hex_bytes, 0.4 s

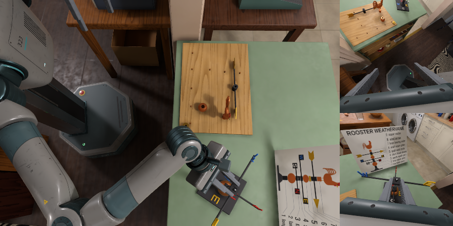R 146 711 -17, 56 73 -39, -58 0 -81, 25. L -306 650 576, 13 90 -41, -52 -29 -80, 128. Base. Camera 1780, -6 95 30, 100 6 0

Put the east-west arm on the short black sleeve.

696800990800800800FFF800800800800800800000800800800
